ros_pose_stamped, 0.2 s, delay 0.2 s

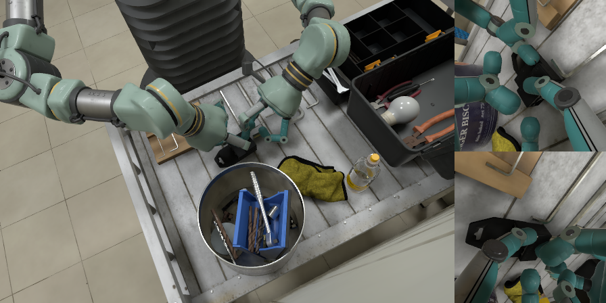R 535 -62 33, -6 44 -90, -2 90 44, 9, tips 0 0 147, 16 9 109, -17 9 108. L 551 -28 36, 10 -78 -62, -92 16 -35, 9, tips 0 0 146, 16 -10 109, -16 -9 108. Base. Camera 858 -147 643, -43 9 -90, 44 89 -12
right_pose: {position: {x: 0.5351, y: -0.0625, z: 0.0330}, orientation: {x: 0.016, y: -0.974, z: -0.224, w: 0.025}}
right_gripper: {position: 0.0095}
right_thumb: {thumb_x: 0.0000, thumb_y: -0.0005, thumb_z: 0.1474}
right_index: {index_x: 0.0161, index_y: 0.0095, index_z: 0.1087}
right_middle: {middle_x: -0.0165, middle_y: 0.0094, middle_z: 0.1078}
left_pose: {position: {x: 0.5506, y: -0.0280, z: 0.0357}, orientation: {x: 0.522, y: -0.732, z: 0.384, w: 0.208}}
left_gripper: {position: 0.0094}
left_thumb: {thumb_x: 0.0000, thumb_y: 0.0000, thumb_z: 0.1459}
left_index: {index_x: 0.0164, index_y: -0.0096, index_z: 0.1085}
left_middle: {middle_x: -0.0164, middle_y: -0.0095, middle_z: 0.1082}
base: {forward: 0.0000, left: 0.0000, turn_left: 0.000}

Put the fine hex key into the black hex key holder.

right_pose: {position: {x: 0.5412, y: -0.0873, z: 0.0447}, orientation: {x: 0.094, y: -0.981, z: -0.169, w: 0.019}}
right_gripper: {position: 0.0101}
right_thumb: {thumb_x: 0.0000, thumb_y: 0.0003, thumb_z: 0.1467}
right_index: {index_x: 0.0161, index_y: 0.0095, index_z: 0.1085}
right_middle: {middle_x: -0.0169, middle_y: 0.0097, middle_z: 0.1085}
left_pose: {position: {x: 0.5483, y: -0.0283, z: 0.0234}, orientation: {x: 0.526, y: -0.734, z: 0.376, w: 0.210}}
left_gripper: {position: 0.0228}
left_thumb: {thumb_x: 0.0000, thumb_y: 0.0200, thumb_z: 0.1539}
left_index: {index_x: 0.0165, index_y: -0.0103, index_z: 0.1083}
left_middle: {middle_x: -0.0164, middle_y: -0.0096, middle_z: 0.1078}
base: {forward: 0.0001, left: 0.0001, turn_left: 0.000}
